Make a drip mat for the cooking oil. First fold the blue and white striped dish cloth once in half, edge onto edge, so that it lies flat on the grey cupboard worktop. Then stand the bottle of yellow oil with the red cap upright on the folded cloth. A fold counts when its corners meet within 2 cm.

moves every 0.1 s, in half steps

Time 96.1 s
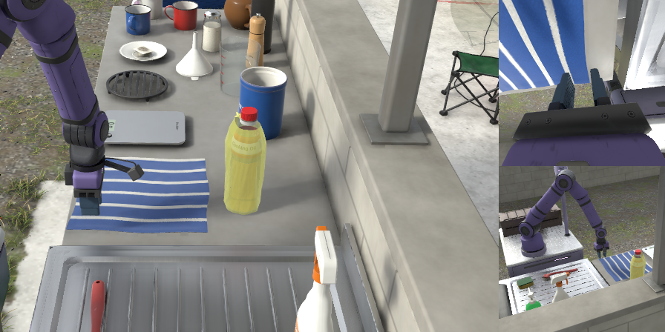C533 R431737566501600500508500400030e416596518

R485534496503498501500
R483546497
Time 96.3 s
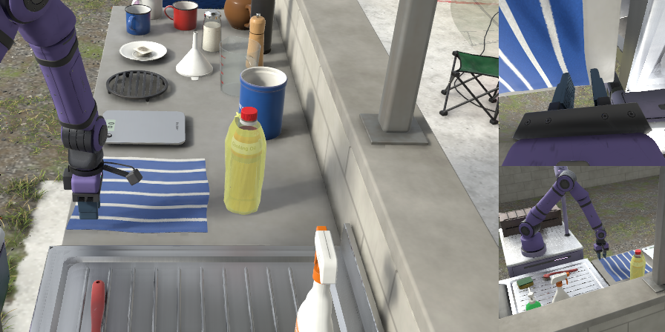C533 R429741566500600501509501400030e417598520

R485546496503498501500
R487538497
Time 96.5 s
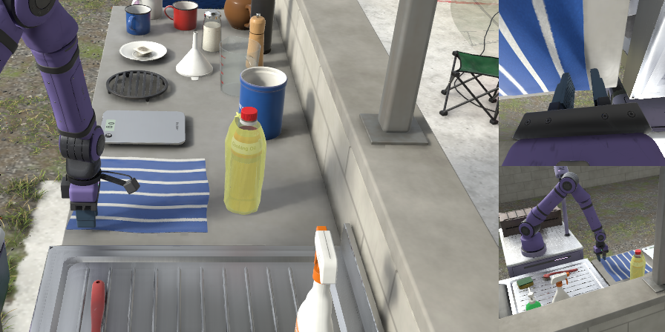C533 R428746566500600501509501400030e418601523

R494530496
R497518499
